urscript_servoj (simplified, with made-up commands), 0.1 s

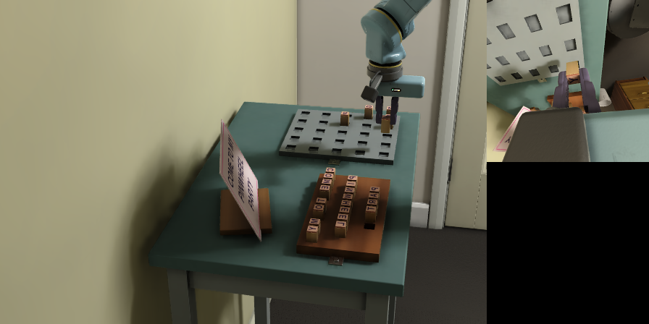R joints -20 31 -36 116 14 48 44, 496 -60 902, 0 0 -100, -100 -1 0, 16. Torso joints 469. Camera 405 1307 1516, 24 -85 -47, -97 -25 -4
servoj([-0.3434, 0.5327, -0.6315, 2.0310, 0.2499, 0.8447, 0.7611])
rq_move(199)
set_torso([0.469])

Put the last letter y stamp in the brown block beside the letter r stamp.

servoj([-0.4685, 0.5250, -0.6363, 2.0474, 0.2567, 0.8358, 0.8765])
rq_move(233)
